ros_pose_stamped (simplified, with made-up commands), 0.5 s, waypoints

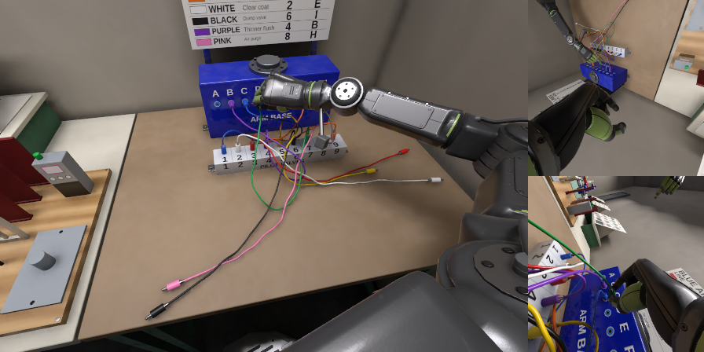R 592 -267 158, 78 15 -61, 22 84 49, 2, tips 16 34 124, 16 57 125, 7 45 62, -10 43 55, -22 42 50. L 634 165 483, 81 2 -59, 38 75 54, 14, tips 15 -26 124, 15 -68 126, 6 -43 74, -10 -40 66, -21 -39 60. Base. Head -26 49. Camera 93 -36 505, 59 -29 -75, -44 -90 0
right_pose: {position: {x: 0.5918, y: -0.2667, z: 0.1580}, orientation: {x: 0.213, y: 0.872, z: 0.184, w: 0.401}}
right_gripper: {position: 0.0020}
right_thumb: {thumb_x: 0.0156, thumb_y: 0.0345, thumb_z: 0.1240}
right_index: {index_x: 0.0158, index_y: 0.0575, index_z: 0.1254}
right_middle: {middle_x: 0.0066, middle_y: 0.0455, middle_z: 0.0625}
right_ring: {ring_x: -0.0100, ring_y: 0.0432, ring_z: 0.0555}
right_little: {little_x: -0.0219, little_y: 0.0421, little_z: 0.0504}
left_pose: {position: {x: 0.6342, y: 0.1646, z: 0.4827}, orientation: {x: 0.312, y: 0.836, z: 0.166, w: 0.420}}
left_gripper: {position: 0.0143}
left_thumb: {thumb_x: 0.0151, thumb_y: -0.0261, thumb_z: 0.1242}
left_index: {index_x: 0.0152, index_y: -0.0676, index_z: 0.1255}
left_middle: {middle_x: 0.0062, middle_y: -0.0432, middle_z: 0.0740}
left_ring: {ring_x: -0.0095, ring_y: -0.0400, ring_z: 0.0658}
left_little: {little_x: -0.0214, little_y: -0.0388, little_z: 0.0598}
base: {forward: 0.0000, left: 0.0000, turn_left: 0.000}
head: {pan: -0.452, tilt: 0.851}

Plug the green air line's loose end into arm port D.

right_pose: {position: {x: 0.6168, y: -0.2837, z: 0.1306}, orientation: {x: 0.213, y: 0.871, z: 0.183, w: 0.403}}
right_gripper: {position: 0.0000}
right_thumb: {thumb_x: 0.0168, thumb_y: 0.0476, thumb_z: 0.1199}
right_index: {index_x: 0.0178, index_y: 0.0446, index_z: 0.1215}
right_middle: {middle_x: 0.0066, middle_y: 0.0453, middle_z: 0.0619}
right_ring: {ring_x: -0.0101, ring_y: 0.0434, ring_z: 0.0553}
right_little: {little_x: -0.0218, little_y: 0.0421, little_z: 0.0512}
left_pose: {position: {x: 0.6343, y: 0.1649, z: 0.4829}, orientation: {x: 0.312, y: 0.836, z: 0.167, w: 0.420}}
left_gripper: {position: 0.0140}
left_thumb: {thumb_x: 0.0159, thumb_y: -0.0254, thumb_z: 0.1244}
left_index: {index_x: 0.0151, index_y: -0.0679, index_z: 0.1253}
left_middle: {middle_x: 0.0063, middle_y: -0.0432, middle_z: 0.0741}
left_ring: {ring_x: -0.0096, ring_y: -0.0400, ring_z: 0.0657}
left_little: {little_x: -0.0214, little_y: -0.0388, little_z: 0.0596}
base: {forward: -0.0001, left: 0.0000, turn_left: 0.000}
head: {pan: -0.450, tilt: 0.851}
